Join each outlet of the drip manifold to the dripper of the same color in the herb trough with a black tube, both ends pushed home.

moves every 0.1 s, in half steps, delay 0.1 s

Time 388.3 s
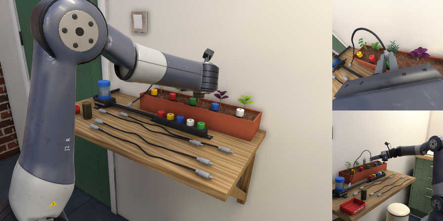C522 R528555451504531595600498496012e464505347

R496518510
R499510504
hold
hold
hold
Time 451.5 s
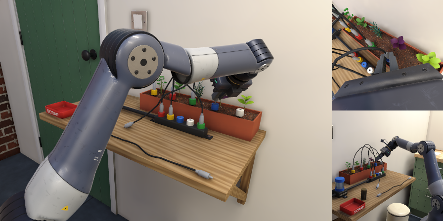C522 R546561441479570569596500529012e486516357

R499528502496498499500
R499536502496486499500
R499544502494472500500
R497544503492466501500
R497540503493470499500
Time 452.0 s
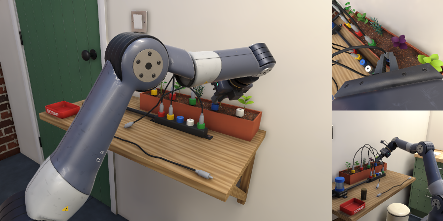C522 R546563441471570566591499542012e492521360

R497538503491494498500
R497536503492518501500
R499526502493532502500
R499514502496532502500
R498502499496520502500
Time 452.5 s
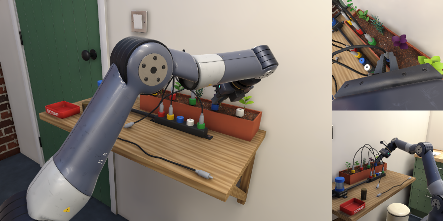C522 R546564441476569568594499535012e488517358

R498494499499508502500
R498492499
hold
hold
R498492499502500501515
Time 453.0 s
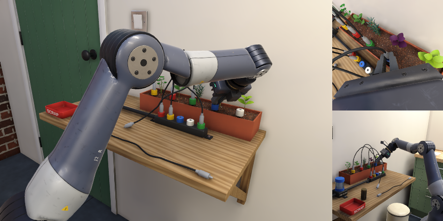C522 R546564441479570568596500529012e486516357

hold
hold
hold
R501498496
R503490487
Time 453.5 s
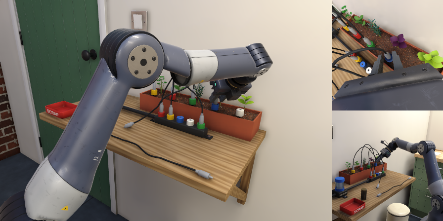C522 R546563441479570569596500529027e486516357

R507476474
R511456457
R509448439499504502500
R501452423495508506500
R478470416491516513500
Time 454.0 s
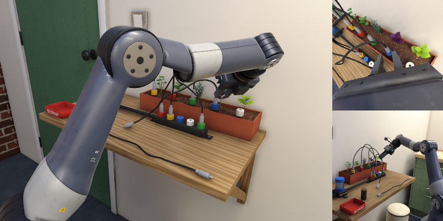C522 R548553430480570569596502527027e484513350

R451494414486528522500
R427514422481538528500
R409528434477544533500
R398532453477546535500
R389534472475550537500
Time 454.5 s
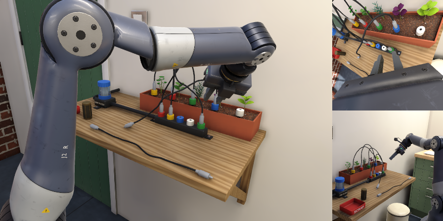C522 R530555409483576563596528492027e460503338

R389536493475552537500
R386536509476552540500
R385538522476554540500
R392538532477554535500
R395538544478554537500
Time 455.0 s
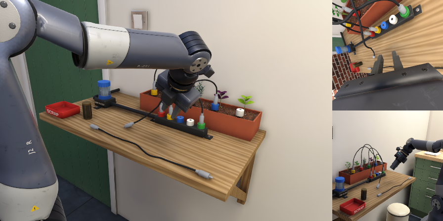C522 R499566411484583553564550442027e442501329

R398538552477554538500
R403538556478552537500
R410540557481552534500
R428532549483542528500
R450522536489530522500
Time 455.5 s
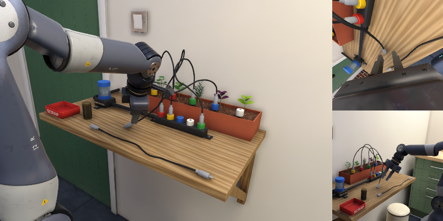C522 R473576425481587545511547413027e443501331

R473512522494516513500
hold
hold
hold
hold
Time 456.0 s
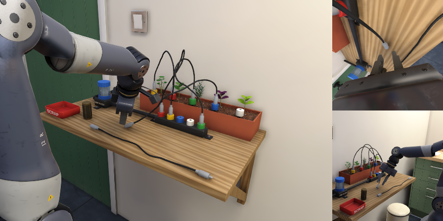C522 R468579429478588543498544410027e444501333

hold
R502500501
R502500501500502500500
hold
R501498498
hold
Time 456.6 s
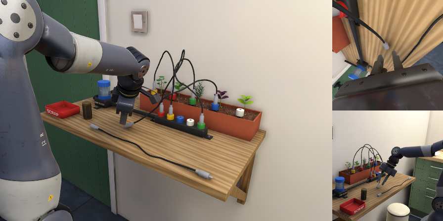C522 R468579429479588543497544410027e444501333

R501500498
R503504500
R505510504501500498500
R509520508500500497500
R511526509498500496500
R512524508
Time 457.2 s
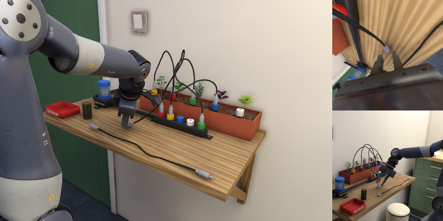C522 R470583431480588543498543410027e446501336

R512520508500502497500
R509514505
R503508503
R502502501
hold
hold
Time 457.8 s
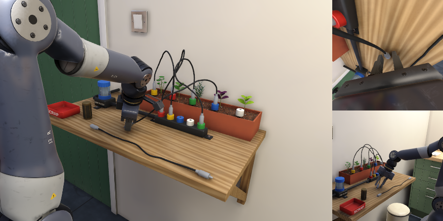C522 R471586432482589543498543410028e447501338

R502500501500500500473
hold
hold
hold
hold
hold
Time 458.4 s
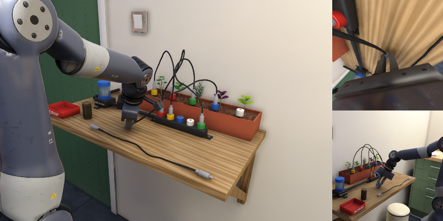C522 R471586432482589543498543410012e447501339

R501494498
R501486498
R510474498501496493500
R525464496502490483500
R543462493500484470500
R565466493500478455500
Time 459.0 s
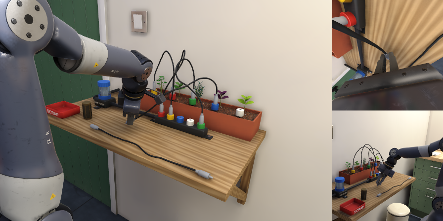C522 R475580432488590542507543410012e446501336

R576470495499474446500
R582470495499472443500
R583472496501472442500
R585472497502472440500
R582474503501472442500
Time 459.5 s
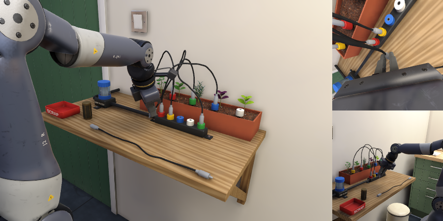C522 R497572431523587544548529417012e444501333

R582478513499472443500
R571488520500476452500
R552500522501482466500
R535508518500488479500
R516512509501496490500
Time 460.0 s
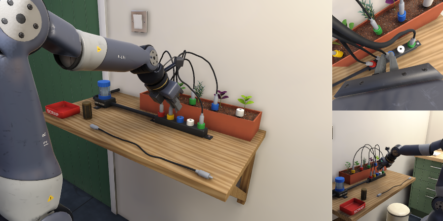C522 R515569435547572551572502431012e447501337

R506508502
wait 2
R500500500
hold
R500502500
R498508499
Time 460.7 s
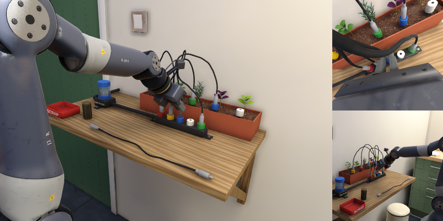C522 R516570436549571552573500431012e447501337

R498512499
R500510497
R501512498
R503522500499500502500
R502532501497492503500
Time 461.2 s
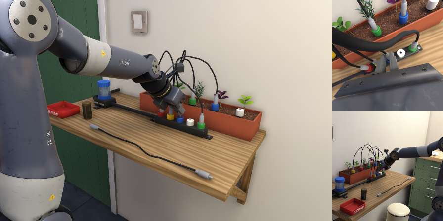C522 R516573436549570552573500431012e448501338

R500544500493478505500
R502546501493468505500
R502544501492466506500
R502538501
R502538501492508506500
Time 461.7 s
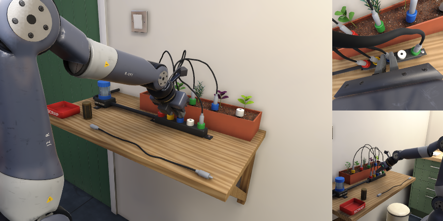C522 R516575436536570561586500449012e449501338

R502532501493526505500
R500522500496534505500
R500510500497528503500
R498500499499514502500
R498494499
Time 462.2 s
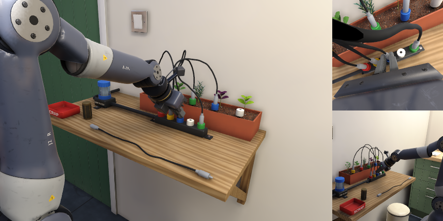C522 R516575436548570552573500432012e448501339

hold
hold
R498494499501500498515
hold
hold
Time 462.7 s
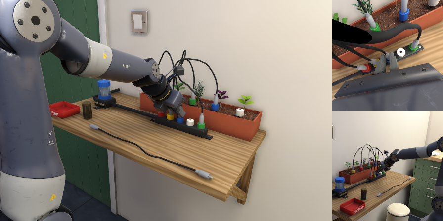C522 R516574436549570552573500432022e448501338

hold
R500498497
R495492493
R491486486
R483476474496496502500
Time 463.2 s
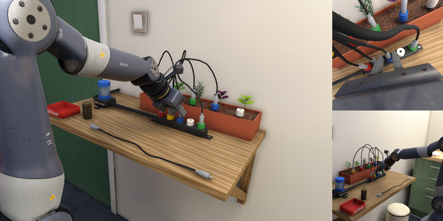C522 R515573434549570552573500432027e446501336

R479470460489492501500
R487478448476482497500
R498494439461472495500
R507506434451464495500
R514514432444460494500
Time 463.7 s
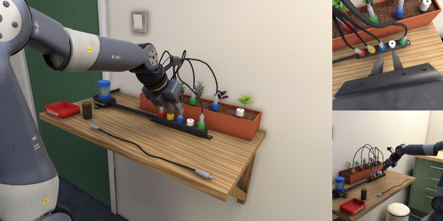C522 R512569420541582540585482450027e442501329

R517518432444460494500
R518518431444460494500
R518516431442458494500
R518514431444458494500
R518512431444458494500
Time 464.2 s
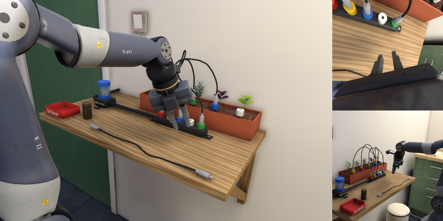C522 R517573402536593509593463502027e444501332

R520512429443458492500
R523512432444458494500
R523512432444460494500
R523510432443460495500
R521510433444458494500
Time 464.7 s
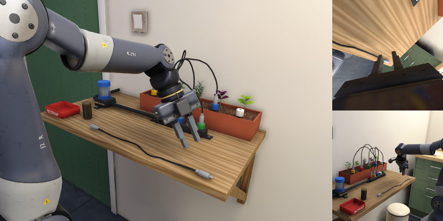C522 R522577383544586476580475555027e446501334

R521510436449460495500
R522508442451464495500
R516506458464474495500
R510504474477484496500
R505502486489492498500
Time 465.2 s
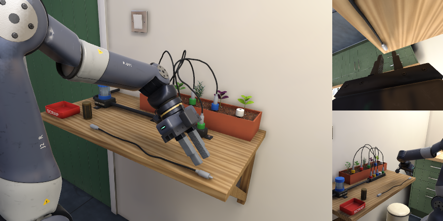C522 R527579369557571460559498581027e446501334

hold
hold
hold
R502506501
R503512500
R504520498
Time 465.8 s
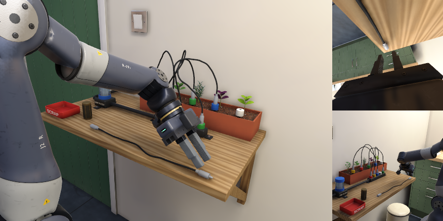C522 R527580369558571459558499582027e446501335

R504526498
R503528500
R501526498
R501516498
R501508498
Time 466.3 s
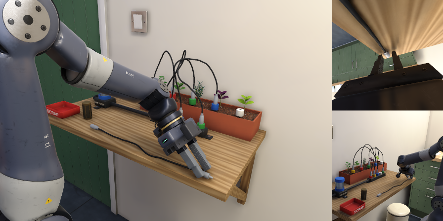C522 R528587369558571459558500581027e449501337

hold
hold
hold
R500500500499502502473
hold
R500500500500500500500
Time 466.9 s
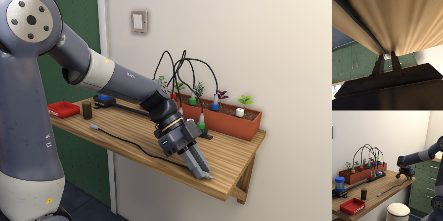C522 R528587369557571458559500581014e449501338

hold
hold
hold
R501494498
R500484500
R505464507507504501500
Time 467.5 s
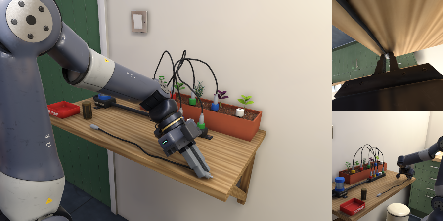C522 R528586369557571459558500581013e449501337

R513442519517510505500
R522426533529518509500
R530414548541526514500
R534414559546530517500
R537418564549532517500
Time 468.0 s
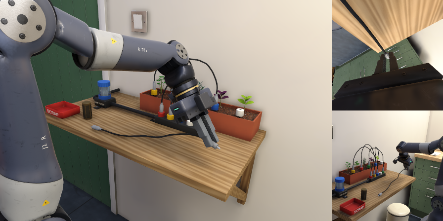C522 R534565379543586473574484566013e450501337

R538428566552534517500
R541436568555534516500
R541448568555532516500
R543460570555532516500
R541474571552534517500
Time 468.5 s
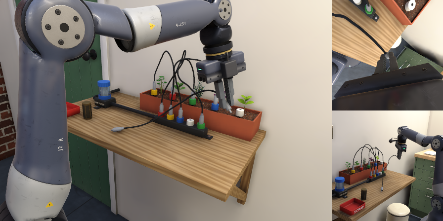C522 R545549398525596510592473528013e463504344

R541488571554534518500
R541502568555532516500
R543512567553532515500
R544520568552532517500
R543528567552532517500
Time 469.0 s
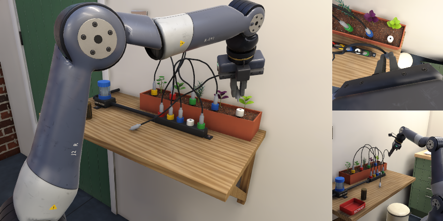C522 R557550418519585550598486486012e473508347

R538532557545528513500
R528534544533520508500
R516528530520512504500
R505520515509506502500
R500510506
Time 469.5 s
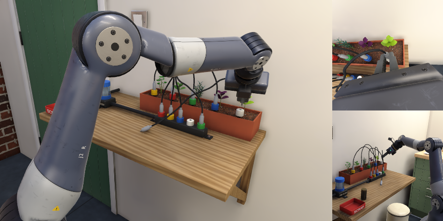C522 R564558429523571567595500468012e477509349

R499504502
hold
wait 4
R497498497
hold
hold
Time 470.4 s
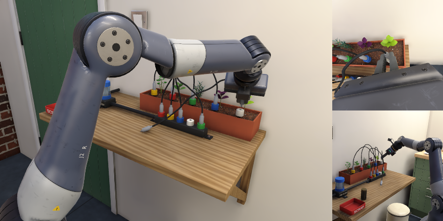C522 R564558429523571567595500468012e477509349

hold
R500506500502500501500
R499512502
R499510502503500500500
R497508500
R498516499499500502500
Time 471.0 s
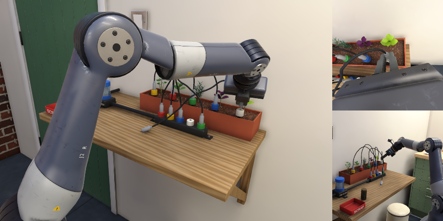C522 R564560429523570568595501468012e478510349

R500528500496502502500
R502536501496514502500
R500542503495528503500
R500544503493534505500
R500538503493528505500
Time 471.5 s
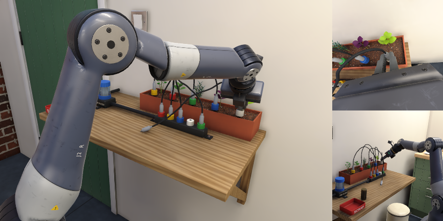C522 R564563429532569564589500455013e474508349

R500538503492506506500
R500536503493480508500
R500528503495466506500
R500516500496466505500
R500504500497480503500
